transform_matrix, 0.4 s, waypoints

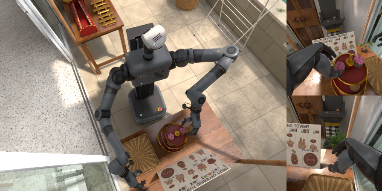R 719 -252 214, 3 57 -82, 100 -4 1, 39, tips 17 19 123, 26 74 124, 6 75 124, -13 40 66. L 524 104 325, 11 -47 -87, -98 -21 -2, 49, tips 17 -14 124, 27 -80 125, 6 -80 125, -13 -40 66. Base. Camera 616 -181 1335, -36 8 -93, 28 96 -3
right matrix: 0.026 0.999 0.030 0.719 0.824 -0.039 0.566 -0.252 0.566 0.009 -0.824 0.214; gripper: 0.039; thumb: 0.017 0.019 0.123; index: 0.026 0.074 0.124; middle: 0.006 0.075 0.124; ring: -0.013 0.040 0.066
left matrix: 0.173 -0.978 0.114 0.524 -0.856 -0.206 -0.474 0.104 0.487 -0.016 -0.873 0.325; gripper: 0.049; thumb: 0.017 -0.014 0.124; index: 0.027 -0.080 0.125; middle: 0.006 -0.080 0.125; ring: -0.013 -0.040 0.066
base: 0.000 0.000 0.000

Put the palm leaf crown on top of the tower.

right matrix: 0.226 0.952 0.206 0.765 0.796 -0.302 0.524 -0.286 0.561 0.045 -0.827 0.196; gripper: 0.033; thumb: 0.017 0.025 0.122; index: 0.026 0.071 0.124; middle: 0.006 0.072 0.124
left matrix: 0.179 -0.976 0.122 0.534 -0.836 -0.216 -0.504 0.185 0.518 -0.012 -0.855 0.327; index: 0.026 -0.079 0.125
